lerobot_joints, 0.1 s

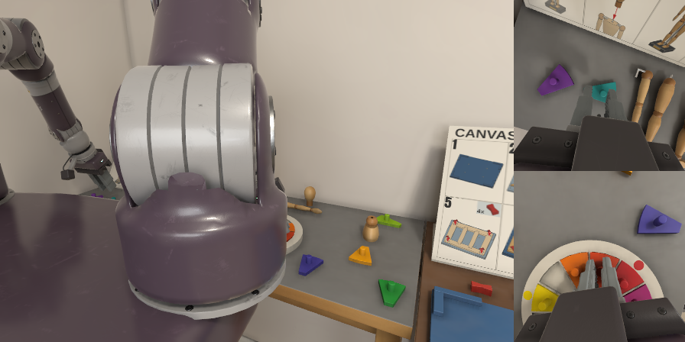R joints -22 42 42 61 -39 45 126, 507 -116 36, 12 -43 -90, -96 -27 0, 12. L joints 36 44 33 63 44 22 -73, 546 469 65, 46 1 -89, 2 -100 0, 22. Torso joints 696. Base. Camera -139 -314 383, 89 36 -29, 37 -93 -2
{"right_j1.pos": -21.8, "right_j2.pos": 41.9, "right_j3.pos": 42.0, "right_j4.pos": 61.3, "right_j5.pos": -38.7, "right_j6.pos": 44.9, "right_j7.pos": 126.3, "right_grip.pos": 12, "left_j1.pos": 35.9, "left_j2.pos": 44.5, "left_j3.pos": 32.8, "left_j4.pos": 63.4, "left_j5.pos": 43.6, "left_j6.pos": 22.0, "left_j7.pos": -72.9, "left_grip.pos": 24, "t1.pos": 696.1, "forward.pos": 0.0, "left.pos": 0.0, "turn_left.pos": 0.0}

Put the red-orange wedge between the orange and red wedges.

{"right_j1.pos": -21.7, "right_j2.pos": 42.2, "right_j3.pos": 42.0, "right_j4.pos": 61.1, "right_j5.pos": -38.8, "right_j6.pos": 44.9, "right_j7.pos": 126.3, "right_grip.pos": 24, "left_j1.pos": 35.9, "left_j2.pos": 44.5, "left_j3.pos": 32.8, "left_j4.pos": 63.4, "left_j5.pos": 43.6, "left_j6.pos": 22.0, "left_j7.pos": -72.9, "left_grip.pos": 24, "t1.pos": 696.1, "forward.pos": 0.0, "left.pos": 0.0, "turn_left.pos": 0.0}
